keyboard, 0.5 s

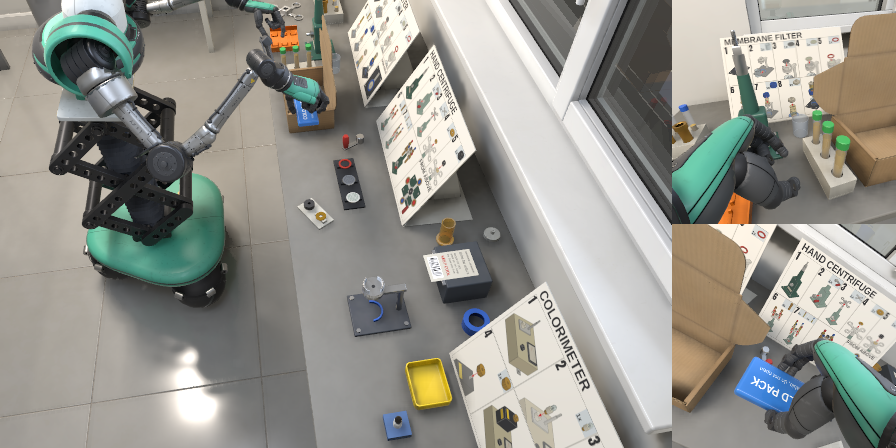R -91 992 1185, -3 99 16, 99 0 16, 51, tips 15 14 124, 24 80 125, 6 80 125, -10 43 56, -22 41 51. L -211 1065 1640, 33 80 -50, -94 23 -25, 17, tips 15 -24 124, 15 -69 125, 6 -44 74, -10 -40 66, -22 -39 59. Base. Camera 1933, -1 78 62, 100 1 0

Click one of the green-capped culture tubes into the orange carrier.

R> x15 L> a2 f4 s27 k8 q19 j2 x1
